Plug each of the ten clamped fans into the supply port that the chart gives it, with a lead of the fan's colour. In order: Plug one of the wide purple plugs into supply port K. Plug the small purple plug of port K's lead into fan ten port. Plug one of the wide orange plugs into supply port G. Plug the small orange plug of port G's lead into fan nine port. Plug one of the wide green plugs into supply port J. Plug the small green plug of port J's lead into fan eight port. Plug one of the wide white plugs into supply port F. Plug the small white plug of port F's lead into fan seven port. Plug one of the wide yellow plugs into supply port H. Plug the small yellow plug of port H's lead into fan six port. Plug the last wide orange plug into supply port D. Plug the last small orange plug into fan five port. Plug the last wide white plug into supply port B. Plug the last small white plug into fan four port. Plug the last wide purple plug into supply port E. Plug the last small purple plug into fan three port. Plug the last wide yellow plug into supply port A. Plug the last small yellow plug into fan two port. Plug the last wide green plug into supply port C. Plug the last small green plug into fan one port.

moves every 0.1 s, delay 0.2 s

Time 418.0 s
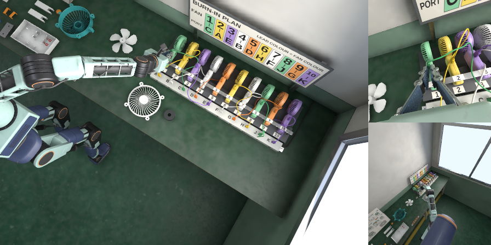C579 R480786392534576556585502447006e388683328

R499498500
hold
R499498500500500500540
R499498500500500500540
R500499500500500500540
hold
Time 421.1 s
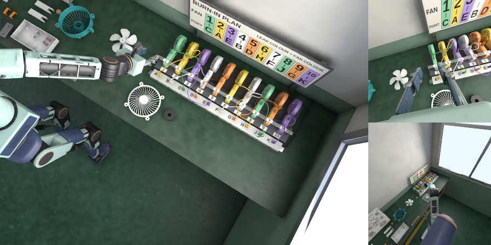C579 R461747372534576556585502447049e364649318

done
